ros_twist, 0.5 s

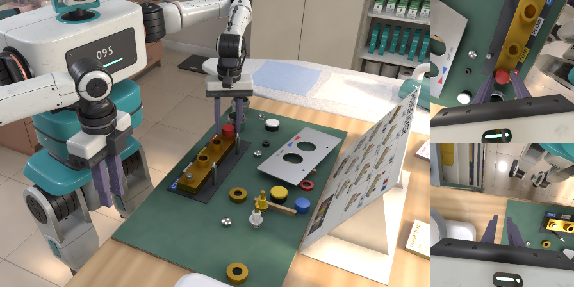R 374 -204 172, 0 0 -100, -20 98 0, 26. L 313 277 62, 0 0 -100, -75 -67 0, 47. Base. Camera 944 -594 762, -50 65 -57, 79 62 0

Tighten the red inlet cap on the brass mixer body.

right_twist: {linear: {x: 0.000, y: 0.000, z: 0.000}, angular: {x: 0.00, y: 0.00, z: 0.00}}
right_gripper: {position: 0.026}
left_twist: {linear: {x: 0.002, y: 0.000, z: -0.002}, angular: {x: 0.00, y: 0.00, z: 0.77}}
left_gripper: {position: 0.045}
cmd_vel: {linear: {x: 0.000, y: 0.000}, angular: {z: 0.000}}
